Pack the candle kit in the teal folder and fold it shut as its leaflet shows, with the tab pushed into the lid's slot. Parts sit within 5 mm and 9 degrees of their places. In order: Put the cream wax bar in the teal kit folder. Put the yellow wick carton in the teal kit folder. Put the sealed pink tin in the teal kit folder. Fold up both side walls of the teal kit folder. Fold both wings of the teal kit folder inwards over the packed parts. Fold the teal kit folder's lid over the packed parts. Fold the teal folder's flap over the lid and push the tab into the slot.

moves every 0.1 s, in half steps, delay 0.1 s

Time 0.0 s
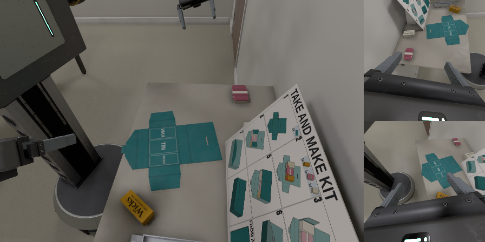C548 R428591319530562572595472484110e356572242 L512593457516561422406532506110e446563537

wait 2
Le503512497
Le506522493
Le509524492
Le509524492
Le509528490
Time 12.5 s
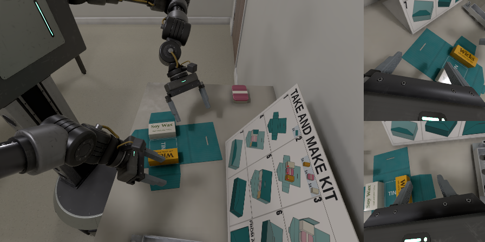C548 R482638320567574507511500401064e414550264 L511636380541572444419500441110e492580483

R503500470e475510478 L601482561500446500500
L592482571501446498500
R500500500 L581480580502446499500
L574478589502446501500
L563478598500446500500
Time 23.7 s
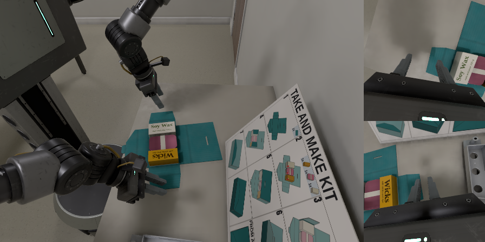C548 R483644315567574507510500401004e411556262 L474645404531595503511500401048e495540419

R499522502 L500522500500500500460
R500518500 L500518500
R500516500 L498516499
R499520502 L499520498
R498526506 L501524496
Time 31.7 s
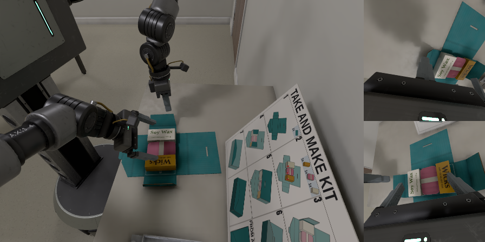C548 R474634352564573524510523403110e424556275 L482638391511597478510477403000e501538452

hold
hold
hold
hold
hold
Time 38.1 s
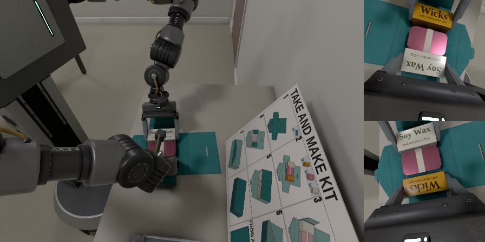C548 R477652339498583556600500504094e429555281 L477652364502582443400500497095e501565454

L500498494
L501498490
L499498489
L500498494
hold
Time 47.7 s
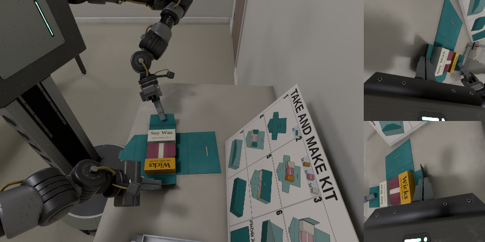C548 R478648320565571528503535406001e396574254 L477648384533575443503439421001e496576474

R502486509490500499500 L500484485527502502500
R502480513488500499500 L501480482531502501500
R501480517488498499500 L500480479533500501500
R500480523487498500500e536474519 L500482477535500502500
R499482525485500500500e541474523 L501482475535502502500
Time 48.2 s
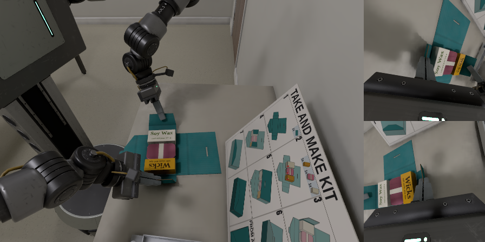C548 R478644322565574519503522403001e403568257 L477644381532588465503462408001e500549433

R498486527485500500500e542480527 L502486473535502502500
R500490529485498500500e543482529 L502490473535500502500
R500492529487498500500e544482534 L502494471533500501500
R500496527487498500500 L502496471530500503500e466478430
R501500523487498500500 L501500475525500501500e463476433
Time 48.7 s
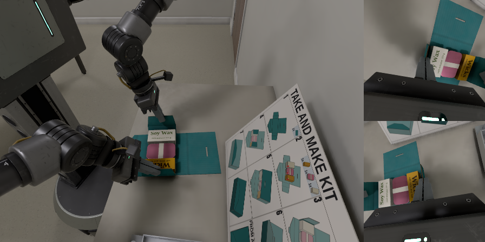C548 R478640327566575507502508400001e415563266 L478640375531595495503494400001e491539410

R500502521492498500500 L500502479520500502500e462476439
R500502515494498500500 L501504484516500501500e470486454
R499502510496498501500 L500504487510500501500e480498469
R500502508 L500506492504498499500
hold
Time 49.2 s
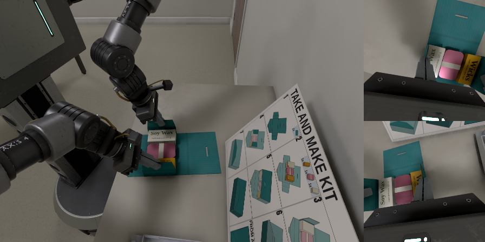C548 R478639331566575502503500400001e420561271 L478640371530595511503510401001e484535400

R499502502500500500500 L500506500500500500500
hold
hold
hold
R500502500500498500540 L501504504494500500529
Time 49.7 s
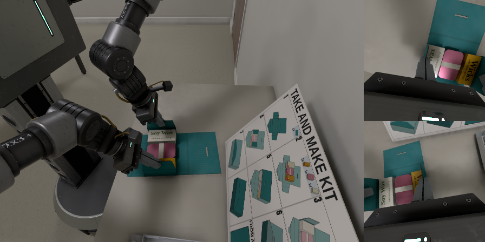C548 R478639331566575502503500400001e421561271 L478640371530595511503511401001e484535400

R500502500500498500540 L501502511486500498500
R499502502500500500540 L503504520477500500500
R501500502500500500540 L500502529471500500500
R501498502500500500540 L498496535468500501500
R500498500500500500540 L498492537470500504500
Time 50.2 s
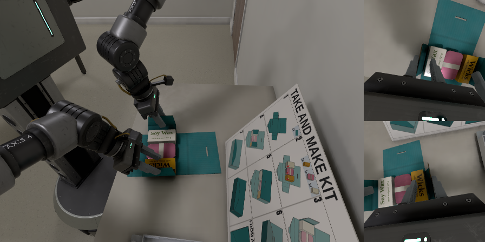C548 R478640331566575502503500400053e421561271 L478640376531595494503493400030e492536413

R500498500500500500540 L501486532475502507500
R500500500500500500536 L505482526480502511500
L509476526483504516500
L512474524484506518500
L515484527488506519500
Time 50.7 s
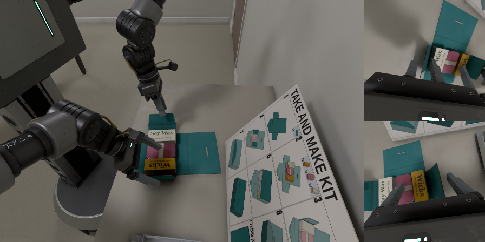C548 R478640331566575502503500400110e421561271 L479635384521594475503473404030e500536443

L513496527493504517500
L509502517497504512500
hold
L500500500500500500500
hold
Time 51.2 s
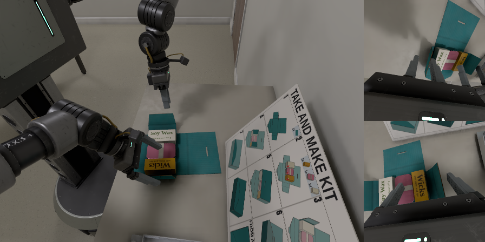C548 R478640331566575502503500400110e421561271 L482634388511595470502469405030e501539456

hold
R489500501515500500500 L506520500499500502470
R481500501527500502500 L511538499e503528503
R475504501533500501500 L507552492501500502500
R476510505533500501500 L503552484
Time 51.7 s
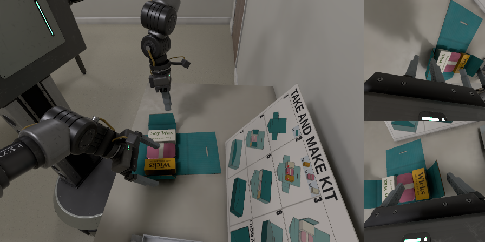C548 R476640332565575511503512401110e412565264 L483640388510595470503469405023e501544456

R484520512529500500500 L500552479
R494524519521498500500 L501546475
R499516525513498500500 L500528473
R498502527 L500508473
R498494527 L501496475
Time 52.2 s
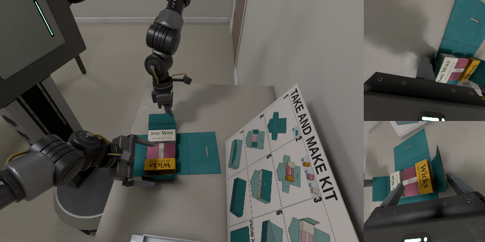C548 R473644336565572525503531405110e405574260 L483650381510595470503470405000e502552448

R497492524 L500492479
R498492520498500499500 L501490482502500501500
R501492519496500499500 L501488482506500500500
R499494516496500501500 L501490484508500500500
R499496512496500501500 L500492487508500500500
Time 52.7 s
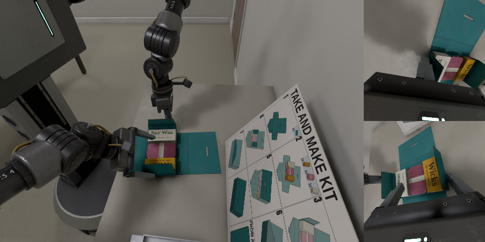C548 R473642342565572524503529404110e411573264 L483648376510596473503473404000e501549441

R500496506 L500494494506500500500
hold
hold
hold
hold
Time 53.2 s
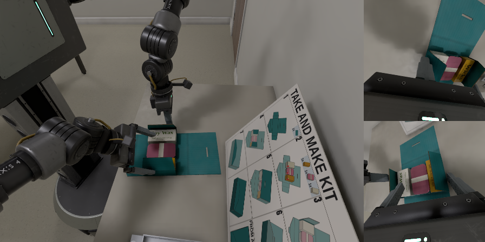C548 R473642343565573523503528404110e412572265 L484647375510597477503476403000e501548438

R499500502500502500500 L501492496504502501500
R499500504500506500500 L504484493508504500500e495478476
R499500504498504499500 L505480489508504500500e493472473
R499498504496502499500 L501480488508502500500
R498494506496500501500 L499482483511500499500
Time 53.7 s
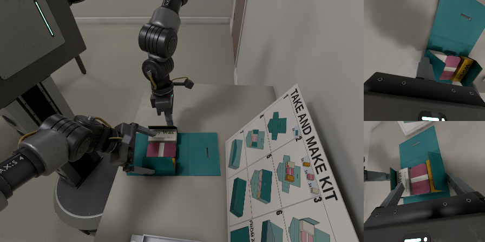C548 R473642343566573520500526404110e414572267 L484644373509598482500482402000e499543433

R500492508496500501500e520482516 L500486479513500500500
R500492508494500500500e525478520 L499494481515500500500
R499492510492500500500e530478526 L500502485515500500500
R499494512490500499500 L501512490515500500500
R500496515489500501500 L500516492513500500500
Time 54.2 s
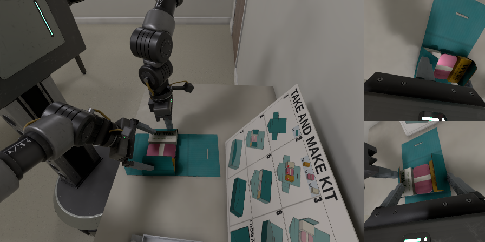C548 R472640346566574515501520402110e421567273 L484643369509599495500495400000e496541420

R500498515489500501500 L500518494510500501500
R500502515487500500500 L499516496506500500500
R500506515487500500500 L500510500
R501508517487500500500
R500512515487500500500
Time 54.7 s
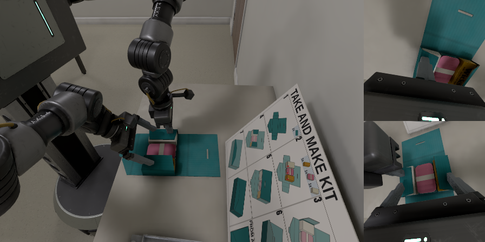C548 R472640349565575507501509400110e431563285 L484646367509600500500500400000e494543416

R501516511488500499500
R500520506488500499500
R500520506489500501500
R501516504
R499510502
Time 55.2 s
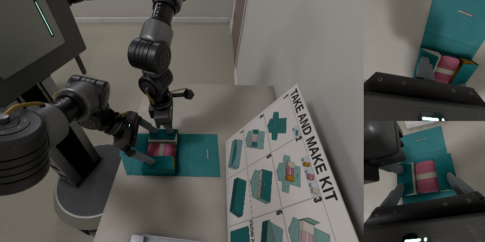C548 R473645352566576501501500400110e436564295 L484646368509600500500500400000e494543416

R498508499
R498508499500500500500
hold
hold
L506478500
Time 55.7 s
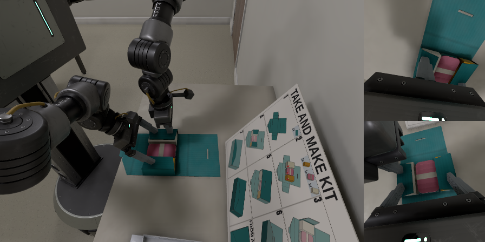C548 R473645352566575501501500400110e436565295 L484646368509600500500500400000e494543416

L513458500498506499500
L524462497493520494500
L530482496491534489500
L537496496487542486500
L542502493485544487500e512496539
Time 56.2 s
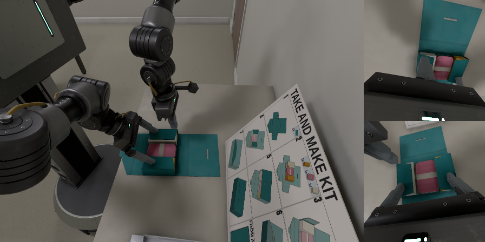C548 R473645352567575501501500400110e436565295 L490639367515598491479494402000e496537422

L543504494485544487500
L542504493485542487500
L541504495486542485500
L541504495486542485500
L542504493485544487500
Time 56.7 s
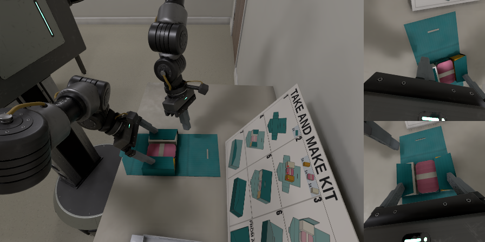C548 R473645352566575501501500400110e436565295 L501640365519594471442487420000e499539434

L542504493485544487500
L539502495486544485500e510534564
L539502495486544485500
L539504495485544487500
L539504495485544487500
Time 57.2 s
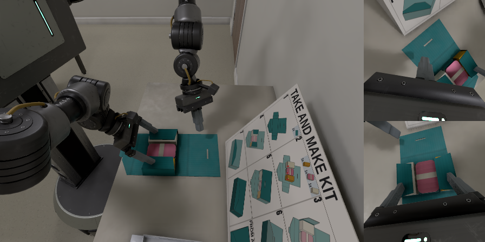C548 R473645352566575501501500400110e435565294 L512641364515587453414488451000e501546449

L537502494486542485500e501530538
L537502496486542485500e501534534
L537506496485544487500e499534525
L535508496487542488500e500522508
L534514498489538488500
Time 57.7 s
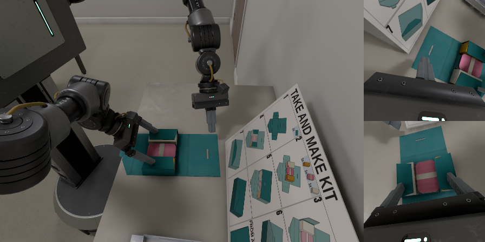C548 R473645352566575501501500400110e435565295 L521642363503579438401495489000e502553456

L532522497490530491500
L534536498493518494500
L534542498
L521530498
hold
